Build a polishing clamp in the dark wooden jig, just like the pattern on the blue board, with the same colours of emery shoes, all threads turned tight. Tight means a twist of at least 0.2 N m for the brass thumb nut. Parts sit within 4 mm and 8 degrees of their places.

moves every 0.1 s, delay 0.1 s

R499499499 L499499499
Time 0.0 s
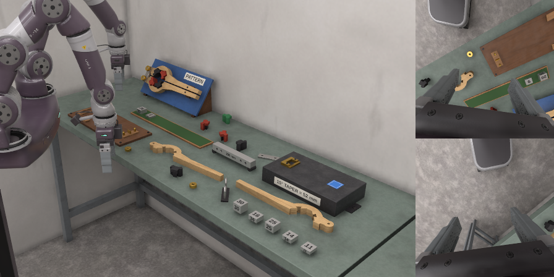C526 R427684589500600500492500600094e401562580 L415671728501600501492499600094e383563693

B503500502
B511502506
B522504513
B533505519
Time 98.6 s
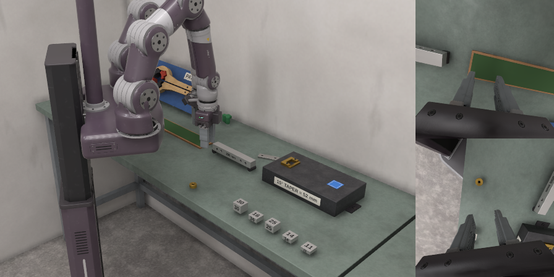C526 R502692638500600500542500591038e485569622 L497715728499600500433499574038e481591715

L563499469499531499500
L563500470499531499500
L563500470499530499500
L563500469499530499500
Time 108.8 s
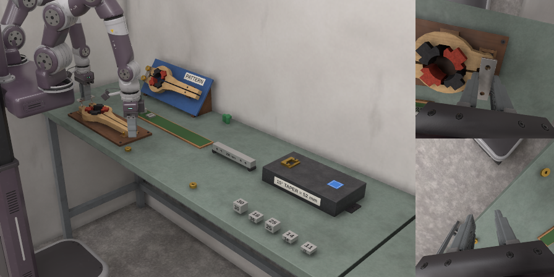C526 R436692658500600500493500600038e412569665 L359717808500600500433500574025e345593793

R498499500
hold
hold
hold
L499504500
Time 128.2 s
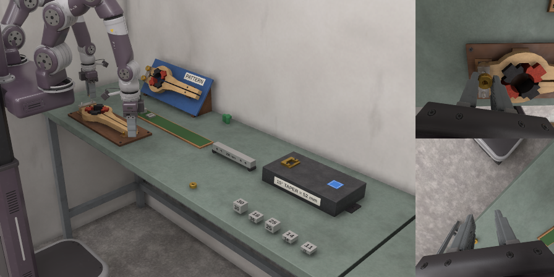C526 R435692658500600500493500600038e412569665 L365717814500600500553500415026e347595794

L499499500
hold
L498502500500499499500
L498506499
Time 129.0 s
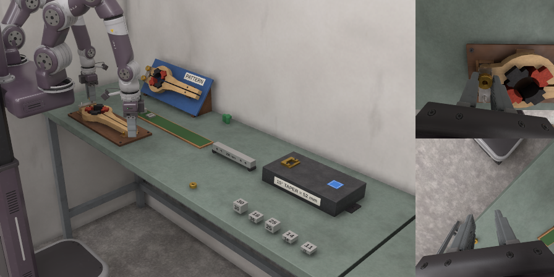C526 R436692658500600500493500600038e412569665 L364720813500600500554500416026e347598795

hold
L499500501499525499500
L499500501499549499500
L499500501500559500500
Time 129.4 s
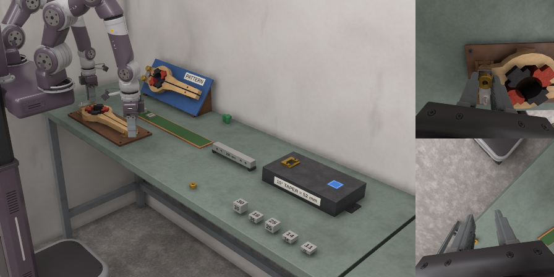C526 R436692658500600500493500600038e412569665 L364721813500600500542500409026e347599796

L499500501500560500500
L499500501499561499500
L499500501499560499500
L499500500499560500500
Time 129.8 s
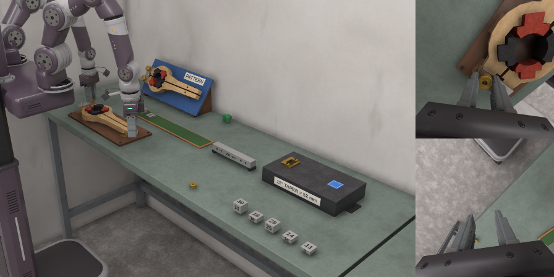C526 R436692658500600500493500600038e412569665 L364721814500600500457500410026e347599796

L499500500500560500500
L499500500499560500500
L499500500499560500500
L499500500500560500500
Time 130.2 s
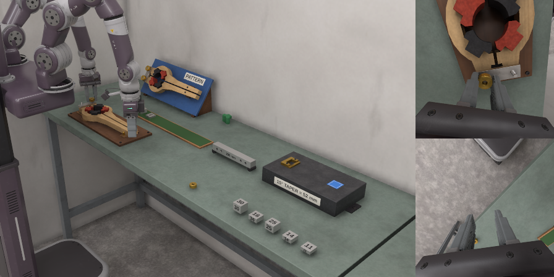C526 R436692658500600500493500600038e412569665 L364721814500600500403500476026e347599796

L499500500500560500500
L499500500500560500500
L499500500500560500500
L498500500499560500500
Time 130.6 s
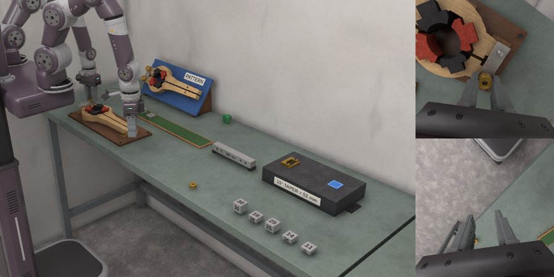C526 R436692658500600500493500600038e412569665 L365721814500600501420499560026e348599795

L498500500499560500500
L498500500500560500500
L498500500500560499500
L498500500500560499500
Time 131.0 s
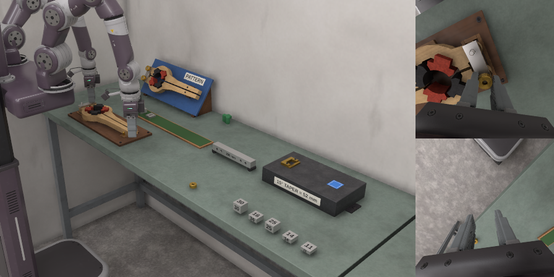C526 R436692658500600500493500600038e412569665 L365721813500600501495499600026e348599796

L498500500500560500500
L498500500500560500500
L498500500500560500500
L498499501500560500500
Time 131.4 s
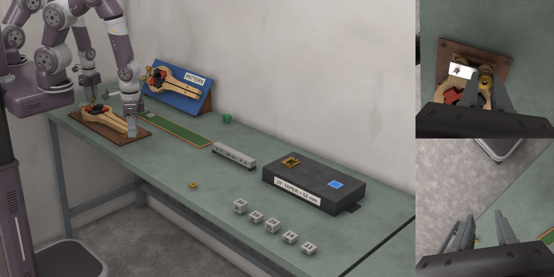C526 R436692658500600500493500600038e412569665 L365721813501600501575499567026e348599796

L498499501499560500500
L498499501499560500500
L499499501500556500500
L499499501500536499500
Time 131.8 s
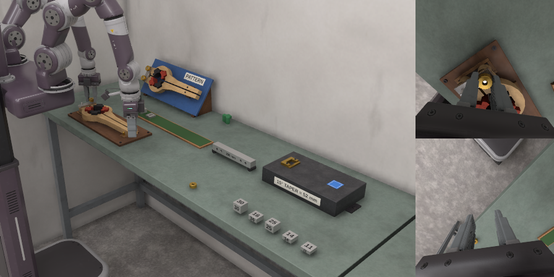C526 R436692658500600500493500600038e412569665 L364721813501600500599499485026e348599796

hold
L499499501500502500500
hold
hold
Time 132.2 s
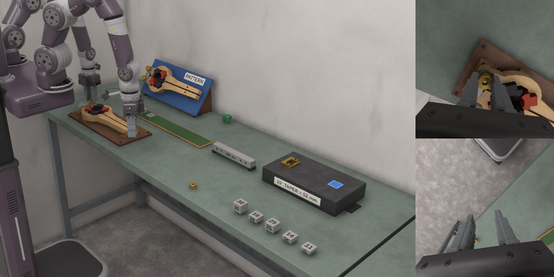C526 R436692658500600500493500600038e412569665 L364721813500600500589499454026e348599796

L499499501500487500511
L499499501500473500500
L499500501501458500500
L499500500501448500500
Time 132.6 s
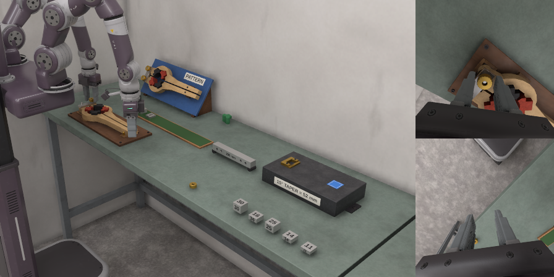C526 R436692658500600500493500600038e412569665 L364721813500600500596500471037e348599796

L499499499500443500500
L499499500500442500500
L499499500500442500500
L499499500500443500500
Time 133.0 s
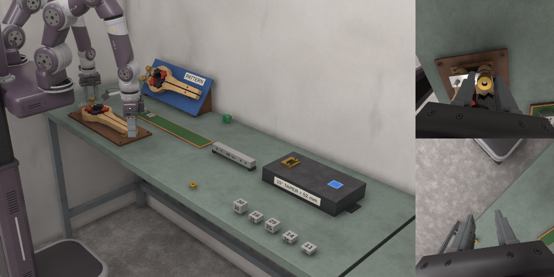C526 R436692658500600500493500600038e412569665 L364721814501600500587499549037e348599796

L499499500500443501500
L498500500500443501500
L499500500500442500500
L499499500500442500500
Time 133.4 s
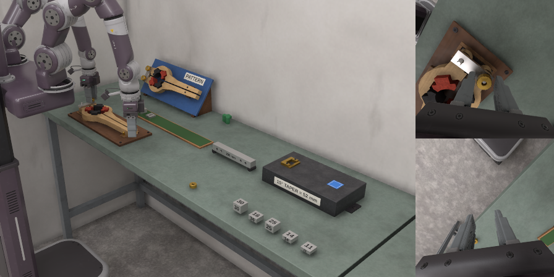C526 R436692658500600500493500600038e412569665 L364721814500600500521500598037e348599796

L499499500500443500500
L499499500500443501500
L499500499500442501500
L499500500501442500500
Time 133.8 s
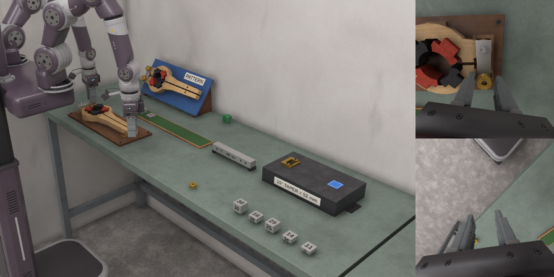C526 R436692658500600500493500600038e412569665 L364721814499600500432500574037e348599796

L499499500501443500500
L499499500500443500500
L499499499500442500500
L498500499500442500500
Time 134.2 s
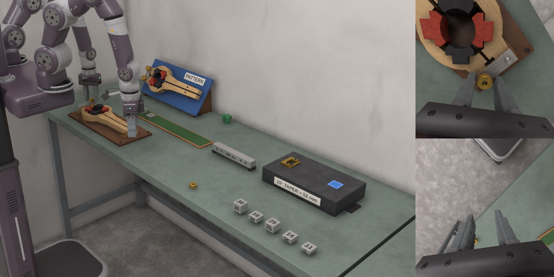C526 R436692658500600500493500600038e412569665 L364721814500600500400500509037e348599796

L499499500500443500500
Re501500500 L499499500500443500500e498501498
L499499500501443501500
L499500500501442501500
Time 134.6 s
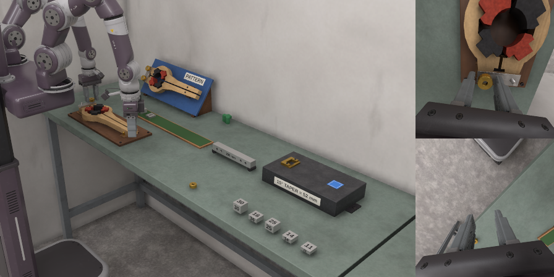C526 R436692658500600500493500600038e412569665 L364721814500600499428500431037e347599796

L499500500500442500500
L499499500500443500500
L499499500500443500500
L499499499501446500500
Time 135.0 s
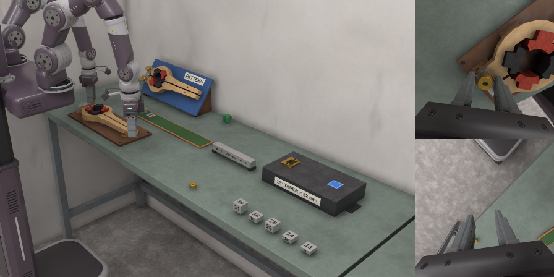C526 R436692658500600500493500600038e413569665 L364721814500600499504499400037e347599796

L499500499501466500500
L499499500500488500500
hold
hold
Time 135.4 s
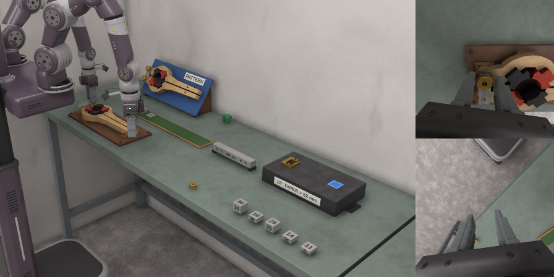C526 R436692658500600500493500600038e413569665 L364721813501600500553499415037e347599796

L499500500500513500463
L499500499500527500500
L499500499500541500500
L498500499500552499500
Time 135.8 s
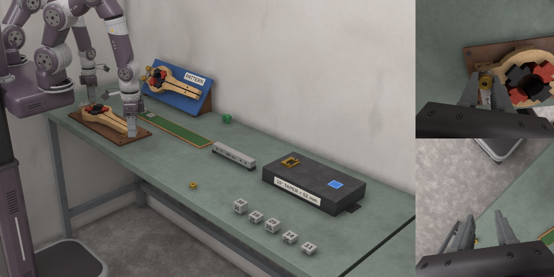C526 R436692658500600500493500600038e413569665 L364721814500600500529500404026e348599796

L498500499499557499500
L498500499499557500500
L498500499499557500500
L498500499499557500500
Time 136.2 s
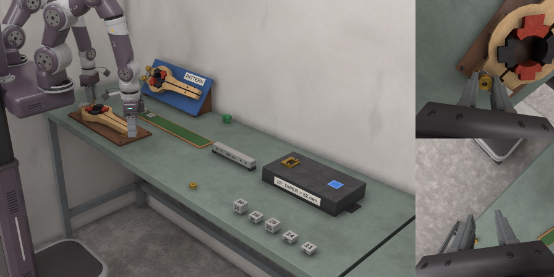C526 R436692658500600500493500600038e413569665 L364721813500600500458500409026e347599796

L498500499499558500500
L498500500499558500500
L498500500499558500500
L498500500499557500500
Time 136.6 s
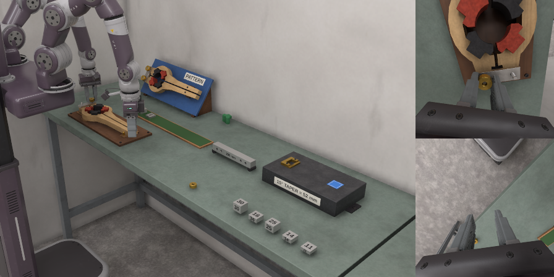C526 R436692658500600500493500600038e413569665 L364721813500600500404500471026e348599796

L499500500499557500500
L499500500500558500500
L499500500500558500500
L499500500500557500500
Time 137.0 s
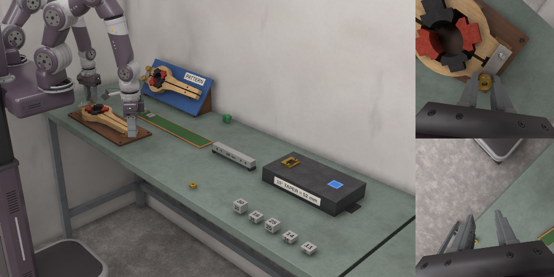C526 R436692658500600500493500600038e413569665 L364721813500600500415500553026e348599796

L499500500500557500500
L499500500499558500500
L499500500499558499500
L499500499499557499500
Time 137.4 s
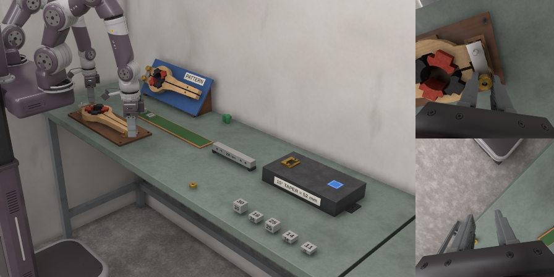C526 R436692658500600500493500600038e413569665 L364721813500600501483499599026e348599796

L499500499500557500500
L499500499500558500500
L499500499499558499500
L499500499499557499500
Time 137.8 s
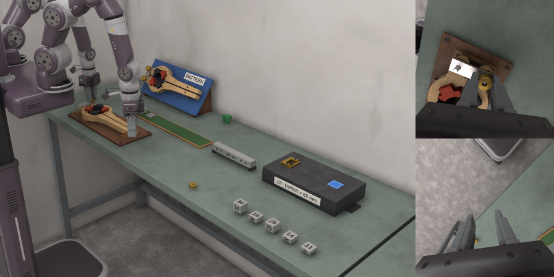C526 R436692658500600500493500600038e413569665 L364722814500600501563499578026e348599796

L499500499500557500500
L499500499500558500500
L499500499499558500500
L499500499499554499500
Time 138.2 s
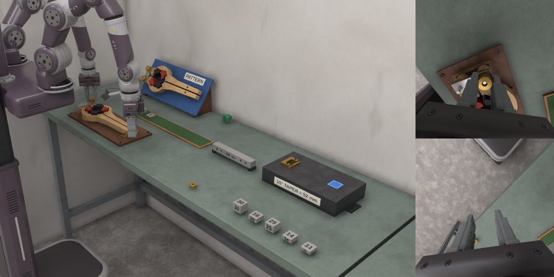C526 R436692658500600500493500600038e413569665 L364722814500600501600500504026e348599796

L498500499499534499500
L498500499500513500500
L498500499500502500500
hold
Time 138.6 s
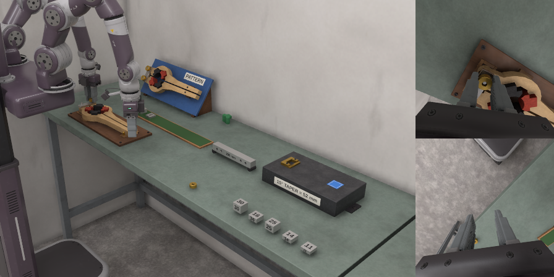C526 R436692658500600500493500600038e413569665 L364722814501600500589500454026e348599796

hold
L498500499500487500511
L498500499500472500500
L498500499500458500500
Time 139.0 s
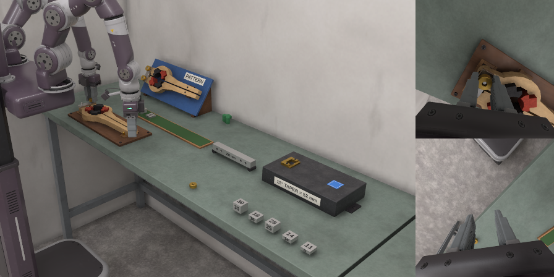C526 R436692658500600500493500600038e413569665 L364722813501600500591500460027e348599796

L499499500500448500500
L500499501500443500500
L500499501500442500500
L499499500501442501500
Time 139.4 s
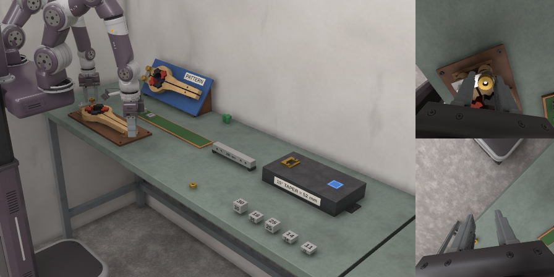C526 R436692658500600500493500600038e413569665 L364722813501600500596499529037e348599796

L499499500501443501500
L499499500500443500500
L499499500500443500500
L499500500500443500500
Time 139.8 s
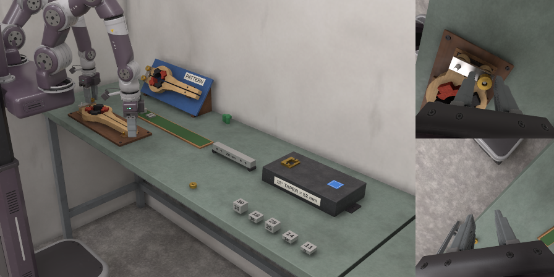C526 R436692658500600500493500600038e413569665 L364722813500600501541499591037e348599796

L499500500500442500500
L498499499500442500500
L499499499500442501500
L499499500500442501500
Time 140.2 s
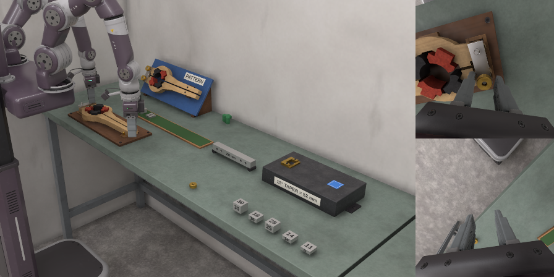C526 R436692658500600500493500600038e413569665 L364722813500600500459500591037e348599796

Re501500500 L499500500501443500500e497502497
L499500500501443500500
L499499499500443500500
L499499500500442500500
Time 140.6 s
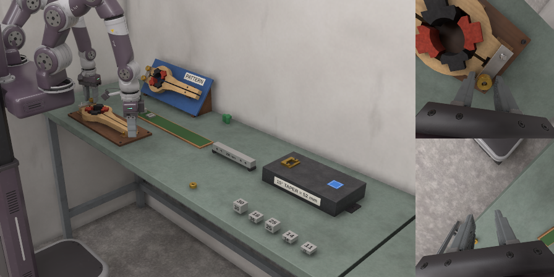C526 R436692658500600500493500600038e413569665 L364722813499600500404499529037e348600795

L499499500500442500500
L499499500500443500500
L499499500501443500500
L499500500501442501500
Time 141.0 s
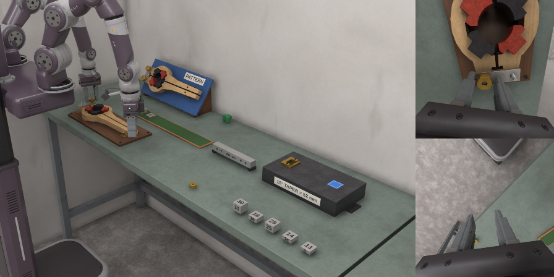C526 R436692658500600500493500600038e413568665 L364722813500600499415500448037e347599796

L499499500500442500500
L499499499500443500500
L499500499500443500500
L499500500501442500500
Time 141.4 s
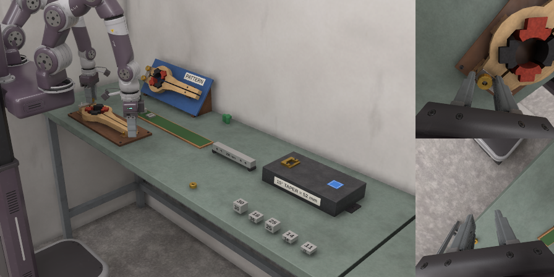C526 R436692658500600500493500600038e413568665 L364722813500600499483499402037e347599796

L498499500501446500500
L499499500500467500500
L499500500500488500500
L499500500500498500500
